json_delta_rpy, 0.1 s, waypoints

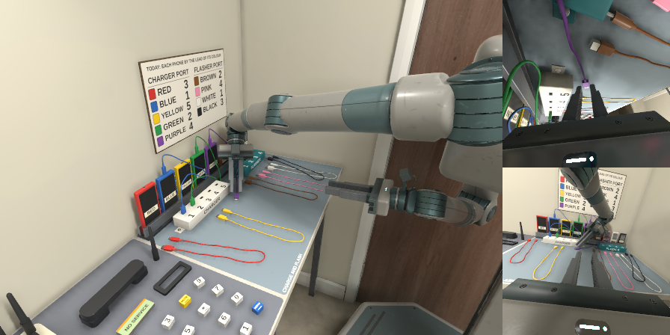R 371 133 113, 96 27 -10, 28 -96 1, 26. L 673 259 30, -48 46 -75, -70 -72 0, 20. Base. Camera 7 815 569, 64 -61 -46, -69 -72 -1

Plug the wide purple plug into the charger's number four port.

{"right": {"position": {"x": 0.7, "y": 0.7, "z": 0.0}}, "left": {"position": {"x": 0.3, "y": -0.3, "z": -11.1}, "rotation": {"roll": 0.4, "pitch": -0.2, "yaw": -0.1}}, "base": {"forward": -0.3, "left": -0.6, "turn_left": -0.1}}
